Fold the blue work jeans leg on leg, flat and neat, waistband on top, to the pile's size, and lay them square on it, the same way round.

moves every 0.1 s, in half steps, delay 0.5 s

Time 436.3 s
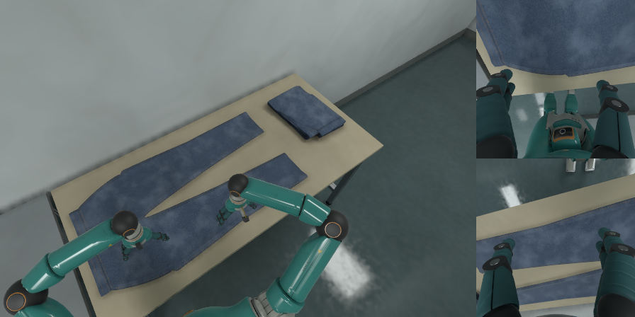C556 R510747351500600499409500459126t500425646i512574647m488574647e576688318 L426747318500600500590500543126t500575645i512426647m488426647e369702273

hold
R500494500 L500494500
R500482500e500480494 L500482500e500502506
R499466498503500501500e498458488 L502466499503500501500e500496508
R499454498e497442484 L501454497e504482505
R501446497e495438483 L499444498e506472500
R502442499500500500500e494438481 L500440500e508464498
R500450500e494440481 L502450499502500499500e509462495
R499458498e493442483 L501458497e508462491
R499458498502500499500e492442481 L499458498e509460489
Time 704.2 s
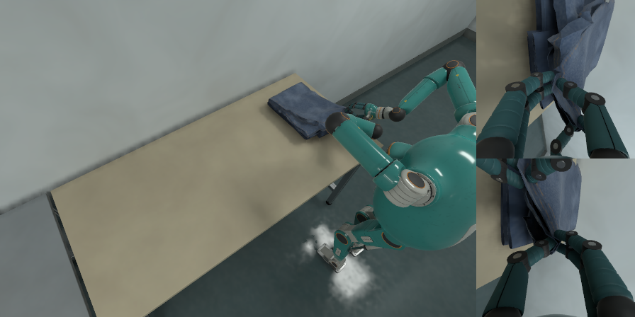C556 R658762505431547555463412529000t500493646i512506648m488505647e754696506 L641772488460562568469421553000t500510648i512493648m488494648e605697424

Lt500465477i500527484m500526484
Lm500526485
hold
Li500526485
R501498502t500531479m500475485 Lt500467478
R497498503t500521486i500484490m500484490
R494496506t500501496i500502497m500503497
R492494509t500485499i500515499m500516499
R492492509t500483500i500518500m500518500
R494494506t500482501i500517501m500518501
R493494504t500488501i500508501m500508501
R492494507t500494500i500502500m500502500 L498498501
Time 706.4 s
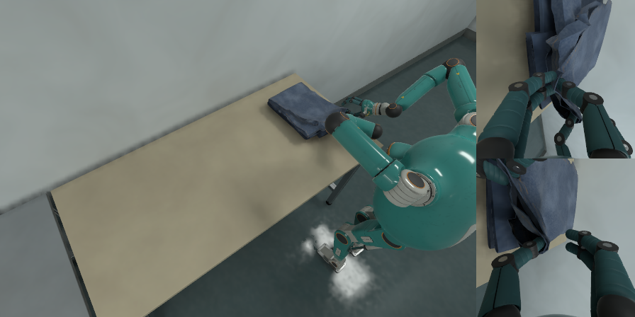C556 R654759509431547555464412529031t500475645i512523647m488523646e752693506 L640770487460561568469421552000t500507646i512494647m488496647e604697423

R506502505t500501500 L492494496
R506502505499502498500 L492496496
R506504505499504498500 L492498494
R504502505 L492498494
R504504505498504501500 L490498495501498502500
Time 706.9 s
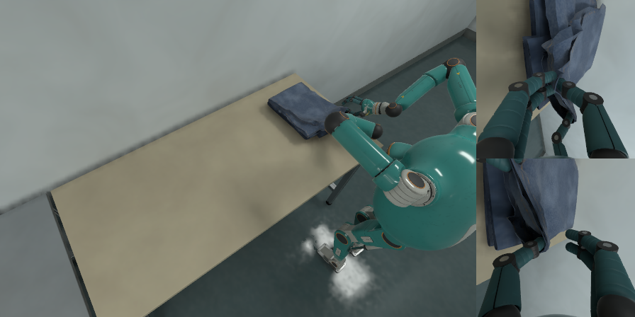C556 R655759510433548557464412531030t500476646i512523647m488523646e752693506 L638768486458559569469419551000t500507646i512494647m488496647e603695422

R506504505 L490498495
R506502505499502498500 L492498494
R506502505499504498500 L491498492502500499500
R506502505 L489498493
R506504505499504498500 L489498493500498500500
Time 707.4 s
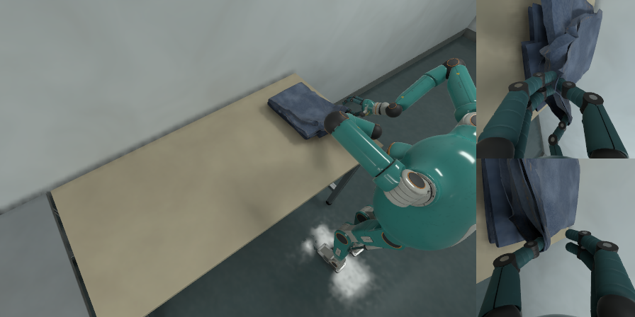C556 R656760511435548559464412532030t500476646i512523647m488523646e752693506 L636767485458559569469419550000t500507646i512494647m488496647e602694421

R506502505 L489498493
R506502505500502500500 L491500492
R506502505500502500500 L491500492
L492500494
R503502503500502500500 L492500494
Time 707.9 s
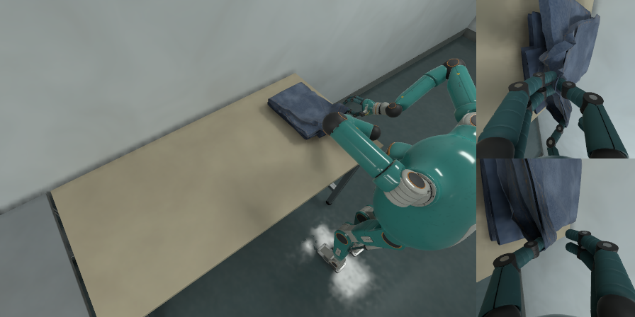C556 R658761513437550560464413535030t500476646i512523647m488523646e753693506 L633766483457558569469418549000t500507646i512494647m488496647e600693420

R504502505 L494500495501500502500
R503500503499502498500 L495500497
R503500503t500500499
L497500497500498500500
hold
